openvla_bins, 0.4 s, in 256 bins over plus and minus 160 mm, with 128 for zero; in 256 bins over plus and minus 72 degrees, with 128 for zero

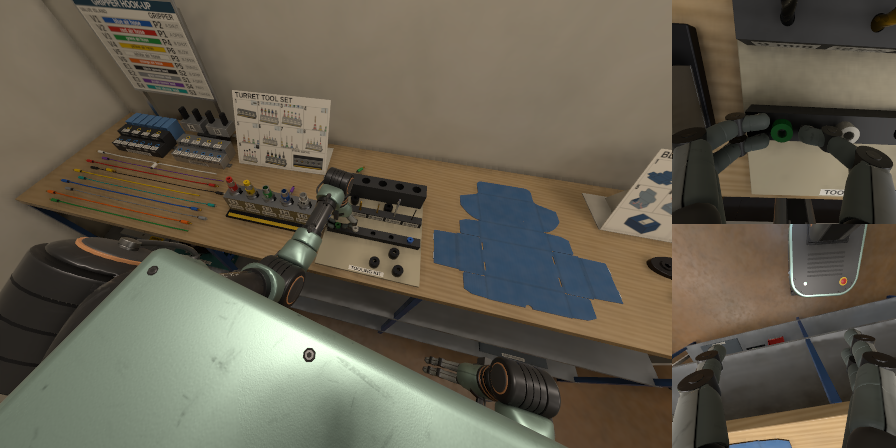R 308 394 567, 0 54 84, -91 -35 23, 126, tips 0 -75 146, 12 74 147, -12 74 147. L 9 8 836, 0 55 84, 97 20 -14, 28, tips 0 23 129, 12 -22 131, -12 -22 131. Base. Head 24 57. Camera 737, 0 -55 -84

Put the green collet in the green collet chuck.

128 128 128 128 128 128 255 128 128 128 128 128 128 128 128 128 128 128 128 128 128 128 35 128 124 128 128 133 128 128 133 127 128 128 128 128 128
